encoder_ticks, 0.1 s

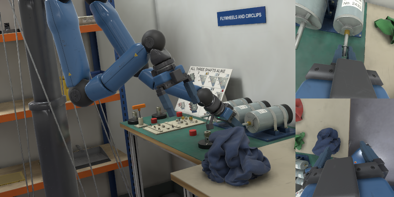R joints 12 0 125 0 -105 33, 466 -298 295, 34 -7 -94, -67 -72 -19, 94. L joints -12 20 49 -47 -45 74, 639 218 78, 58 41 -71, 58 -82 0, 20. Torso joints 831. Camera 595 -1547 562, -19 97 -18, 98 17 -11
2184,2047,3472,2048,856,2422,94,1916,2272,2607,1516,1536,2888,20,831

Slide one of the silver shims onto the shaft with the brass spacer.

2185,2046,3472,2048,856,2421,94,1942,2319,2532,1502,1572,2895,14,831
